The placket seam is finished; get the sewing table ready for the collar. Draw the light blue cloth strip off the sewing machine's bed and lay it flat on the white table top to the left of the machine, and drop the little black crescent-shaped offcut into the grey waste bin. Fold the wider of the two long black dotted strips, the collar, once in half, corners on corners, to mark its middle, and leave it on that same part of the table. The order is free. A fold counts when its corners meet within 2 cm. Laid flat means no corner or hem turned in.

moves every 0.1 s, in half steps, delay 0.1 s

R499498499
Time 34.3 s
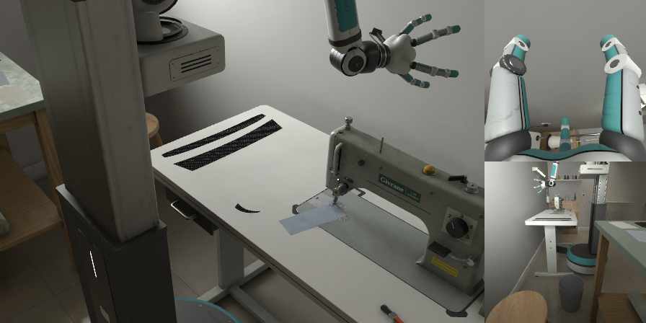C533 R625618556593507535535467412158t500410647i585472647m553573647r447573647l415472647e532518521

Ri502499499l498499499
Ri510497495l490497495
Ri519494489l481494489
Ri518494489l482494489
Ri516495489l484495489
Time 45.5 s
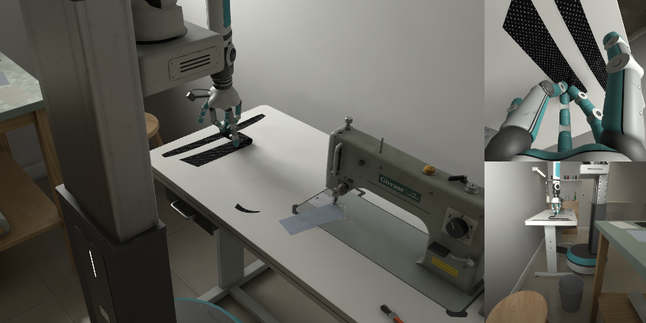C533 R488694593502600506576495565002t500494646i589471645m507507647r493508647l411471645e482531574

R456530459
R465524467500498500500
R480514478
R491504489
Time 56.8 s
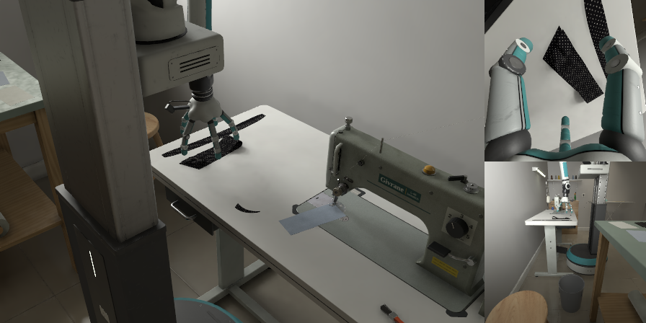C533 R476692573503599511574491567153t500417647i582474647m550570647r450569647l418473647e476528575

R530488457501468493500t500506500i490503500m494492500r506492500l510503500
R534486449503462491500t500505500i490503500m494492500r506491500l510503500
R538486445503458491500t500505500i489503500m494492500r506491500l510504500
R539486444501460490500t500505500i489504500m494491500r507491500l511504500
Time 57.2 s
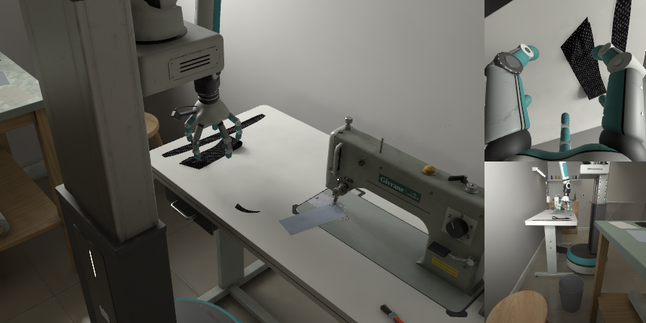C533 R482690564504599513555487583131t500426647i570477647m543560647r457559647l430477647e485527572

R536486444502462489500t500506500i489504500m494491500r507491500l511504500
R536488444501462487500t500507500i489504500m494491500r507491500l511503500
R536488444501464487500t500508500i489504500m493491500r507490500l511503500
R538488445500466486500t500508500i489504500m493491500r507490500l511503500
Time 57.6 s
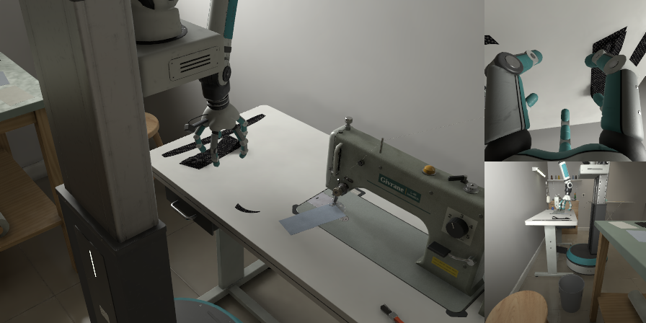C533 R490687552508598516526482595109t500433647i557482647m536549647r465548647l443482647e499527566

R539488444500468486500t500509500i489504500m493491500r507490500l511504500
R538490445498470484500t500509500i489503500m493491500r507490500l511504500
R538494445497470483500t500509500i488503500m493490500r507490500l512504500
R538496445497470483500t500510500i488503500m493490500r507490500l512504500
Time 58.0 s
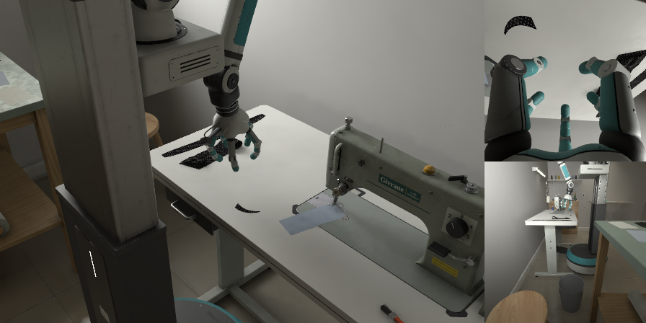C533 R499685540514597518500481598083t500444647i544486647m528539647r473537647l456486647e514528555

R538498445495472482500t500510500i488504500m493490500r507491500l512504500
R538502445494472480500t500511500i489504500m493490500r507491500l511504500
R538504445492472479500t500511500i495502500m496495500r503495500l506502500
R538506445492474479500t500511500i495502500m496495500r503495500l506502500
